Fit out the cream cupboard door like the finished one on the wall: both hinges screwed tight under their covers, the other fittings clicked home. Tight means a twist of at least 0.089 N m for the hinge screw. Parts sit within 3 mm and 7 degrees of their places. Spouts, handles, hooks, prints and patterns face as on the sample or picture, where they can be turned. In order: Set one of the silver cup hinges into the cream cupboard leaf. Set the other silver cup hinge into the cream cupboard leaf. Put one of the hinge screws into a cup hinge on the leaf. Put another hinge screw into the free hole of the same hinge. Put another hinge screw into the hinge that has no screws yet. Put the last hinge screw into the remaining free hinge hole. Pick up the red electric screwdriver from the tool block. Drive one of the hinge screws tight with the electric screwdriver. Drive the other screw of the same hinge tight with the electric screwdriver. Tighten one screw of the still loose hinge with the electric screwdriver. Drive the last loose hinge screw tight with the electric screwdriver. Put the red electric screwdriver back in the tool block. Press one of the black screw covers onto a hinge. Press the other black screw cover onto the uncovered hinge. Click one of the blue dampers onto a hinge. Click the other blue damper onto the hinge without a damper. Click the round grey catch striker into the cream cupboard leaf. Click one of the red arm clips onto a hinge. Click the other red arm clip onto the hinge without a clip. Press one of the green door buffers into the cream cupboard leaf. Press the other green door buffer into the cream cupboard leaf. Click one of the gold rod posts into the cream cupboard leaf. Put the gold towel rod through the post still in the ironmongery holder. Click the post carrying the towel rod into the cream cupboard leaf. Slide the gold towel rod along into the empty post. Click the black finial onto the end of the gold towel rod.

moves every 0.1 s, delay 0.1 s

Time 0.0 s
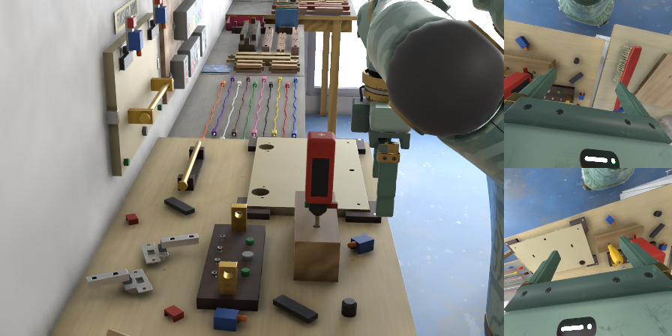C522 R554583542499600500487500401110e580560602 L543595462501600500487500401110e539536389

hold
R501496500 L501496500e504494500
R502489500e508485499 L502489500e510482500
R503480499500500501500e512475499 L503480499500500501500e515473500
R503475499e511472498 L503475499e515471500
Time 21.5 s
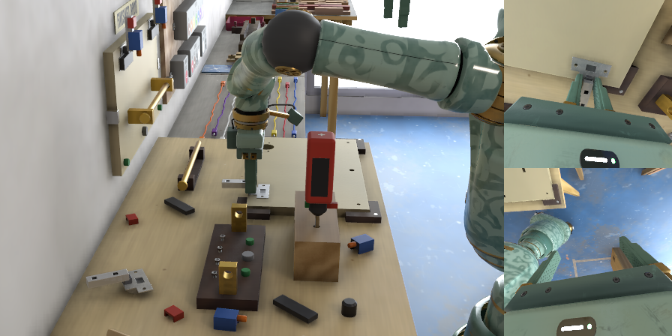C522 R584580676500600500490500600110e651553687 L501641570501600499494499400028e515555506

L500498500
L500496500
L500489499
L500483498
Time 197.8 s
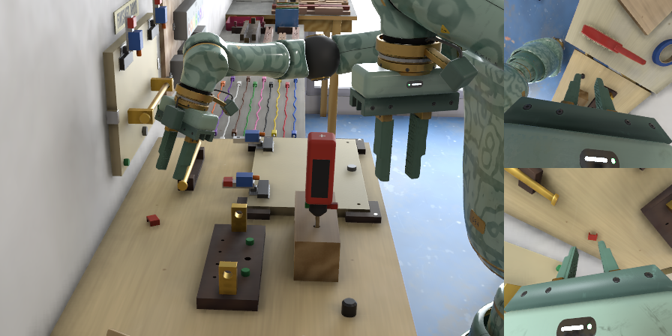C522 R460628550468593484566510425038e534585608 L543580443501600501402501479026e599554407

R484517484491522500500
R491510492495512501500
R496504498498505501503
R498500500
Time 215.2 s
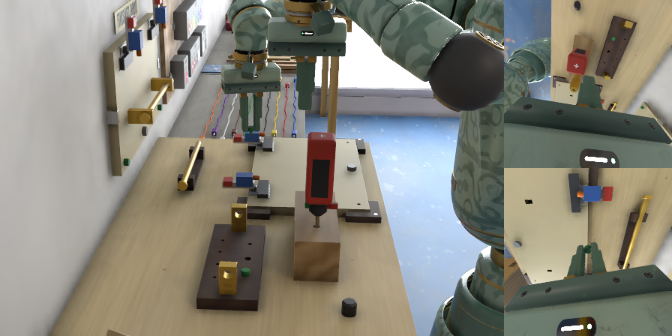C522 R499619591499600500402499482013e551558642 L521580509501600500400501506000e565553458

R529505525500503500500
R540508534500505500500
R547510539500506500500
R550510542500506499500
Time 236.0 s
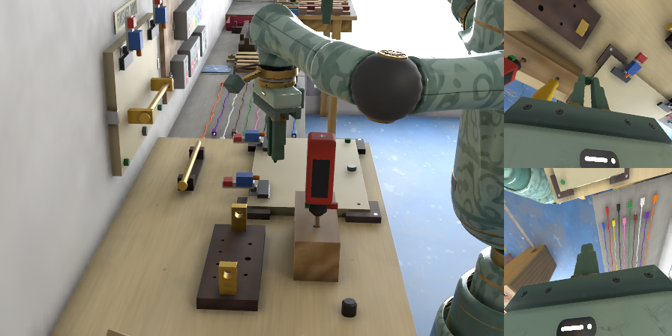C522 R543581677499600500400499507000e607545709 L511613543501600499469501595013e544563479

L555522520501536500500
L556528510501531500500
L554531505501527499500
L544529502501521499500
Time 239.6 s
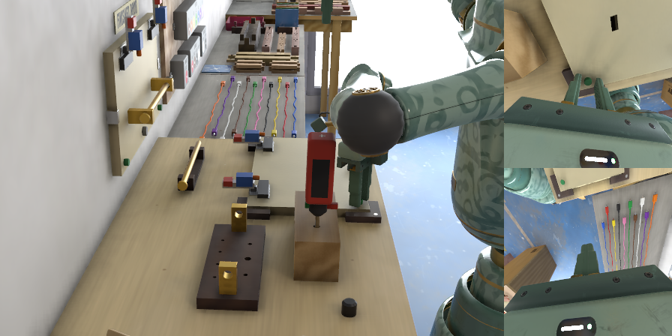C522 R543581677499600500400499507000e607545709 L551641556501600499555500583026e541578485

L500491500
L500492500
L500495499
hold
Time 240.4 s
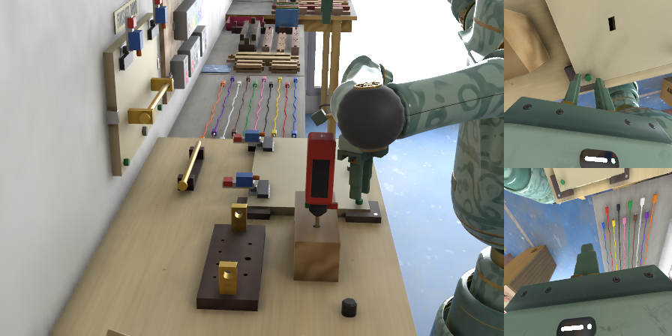C522 R543581677499600500400499507000e607545709 L551638556501600499556500583017e541576484

hold
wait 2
L500501500
L500502500
L500505500
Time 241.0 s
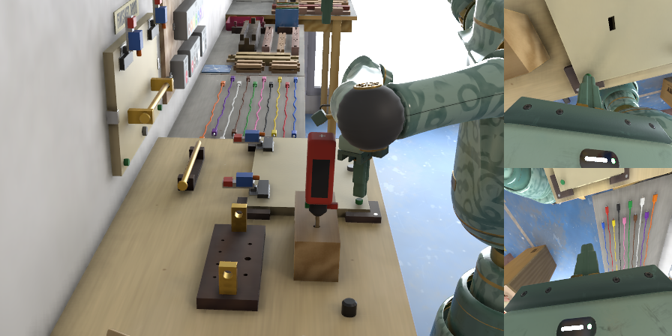C522 R543581677499600500400499507000e607545709 L551638556501600499556500583000e541576484

L501507500
L501508500
L501509500
L500512500
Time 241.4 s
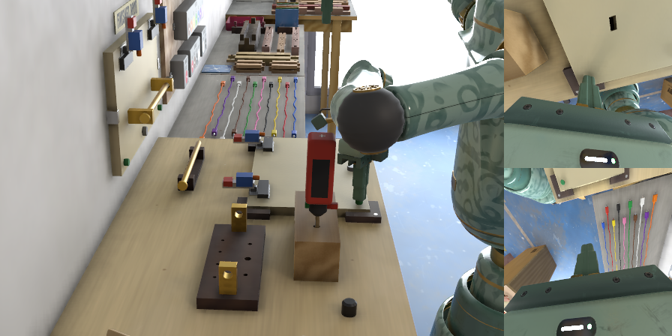C522 R543581677499600500400499507000e607545709 L551640556500600499555500583000e541577484

L501515500
L501516499
L501517499
hold
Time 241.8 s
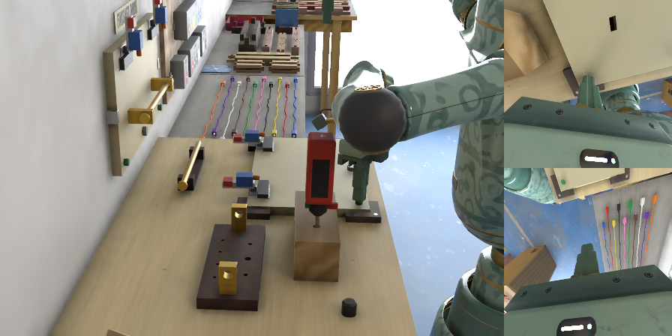C522 R544581677499600500400499507000e607545709 L551640556499600499555501583000e541577484

hold
L501515499
L501512499
L501508500
L501503500
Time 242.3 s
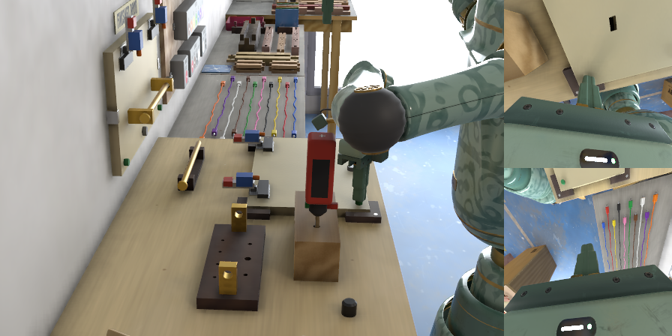C522 R544581677499600500400499507000e607545709 L551640556500600499556501583000e541577484

L501500500
L501498500
L501497500
L500495500
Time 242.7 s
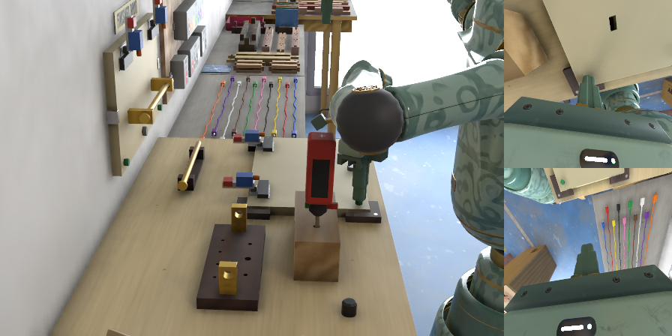C522 R543581677499600500400499507000e607545709 L551640556501600499556500583000e541577485

L500492500
L500487499
L496482499500501500500
L489478498500503500510
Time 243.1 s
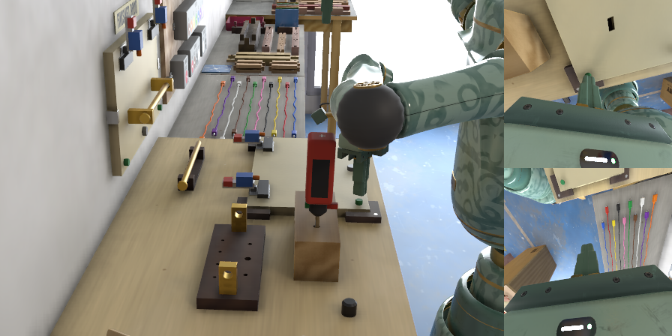C522 R543581677499600500400499507000e607545709 L551636556501600499556500583000e541575484

L476475496500506500507
L462473494500508500500
L452471492500511500505
L447472489500513500509
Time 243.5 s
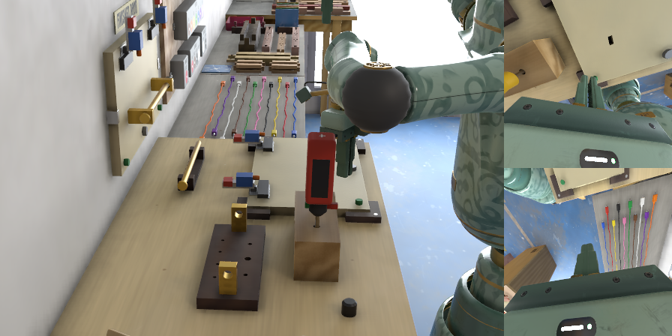C522 R543581677499600500400499507000e607545709 L541625554501600500562500578004e542567482

L447476483500515500500
L450481475500516500506
L453488464500518501500
L456495455500519501506
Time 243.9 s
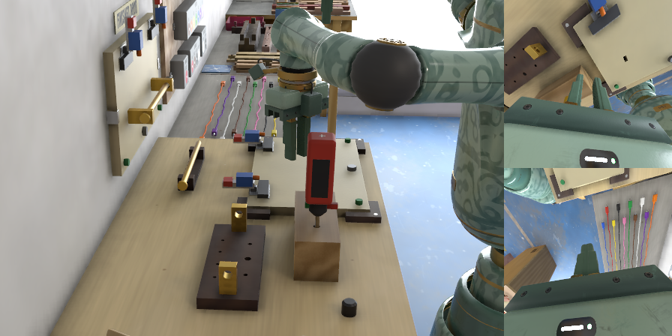C522 R543581677499600500400499507000e607545709 L518614547502600500578498563019e545559479

L459499451500520501500
L461501448499521501506
L464502446499520501500
L470505445499519501505
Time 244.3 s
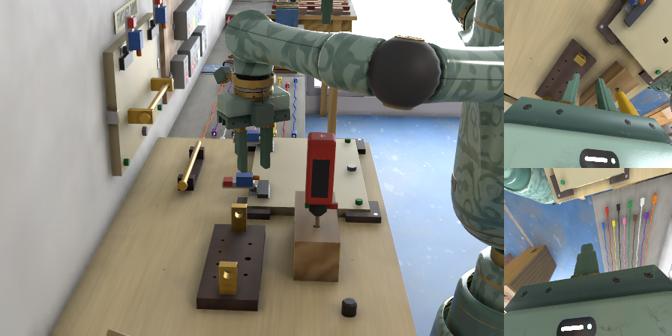C522 R543581677499600500400499507000e607545709 L501613529501600501591498541031e549557473

L481510443499518501500
L491514441499516500504
L499518440500515500500
L503520443500514501500
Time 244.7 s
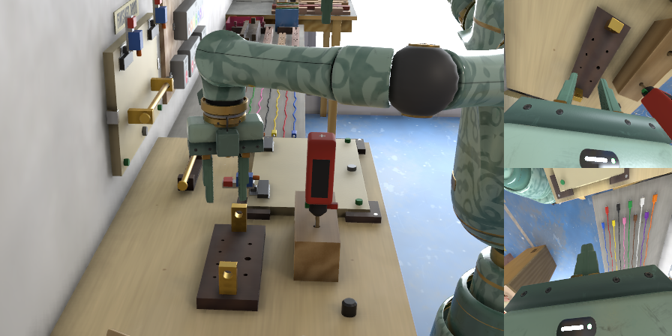C522 R543581677499600500400499507000e607545709 L490616502501600501599499511040e554559467

L504518454499511501500
L504515468499507500500
L502510484499504500500
L501505494
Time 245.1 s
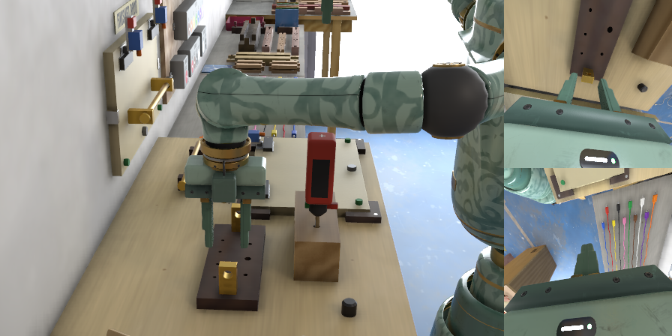C522 R543581677499600500400499507000e607545709 L491624482500600501600500494040e560563460

hold
hold
hold
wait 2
L500503500
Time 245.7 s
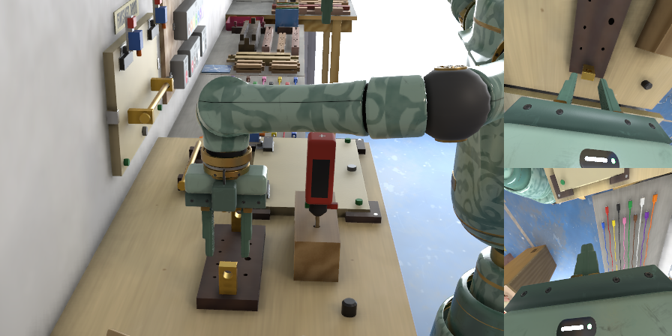C522 R543581677499600500400499507000e607545709 L491626480500600501600500493040e561563459

L500507500
L501513500
L501519499
L501520499
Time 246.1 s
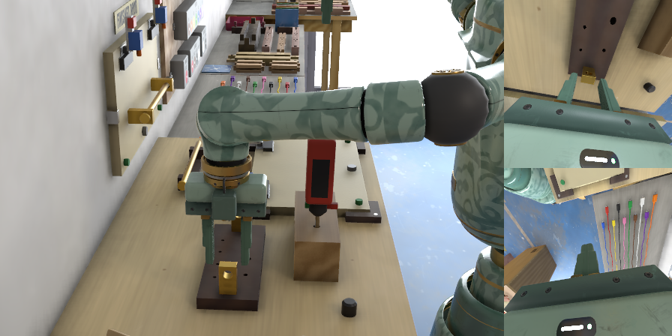C522 R543581677499600500400499507000e607545709 L491629480500600501600500493040e560565460

L500517500
L500510500
L501504500500500500480
L501502500
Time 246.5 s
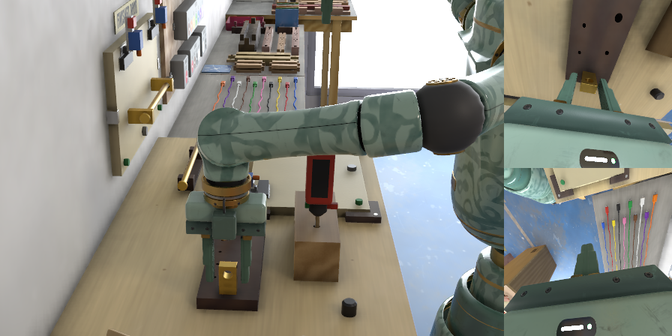C522 R543581677499600500400499507000e607545709 L491637480501600501600500493037e560568460

hold
hold
L501502500500500500492
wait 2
L501500500
L500498500
L500491499
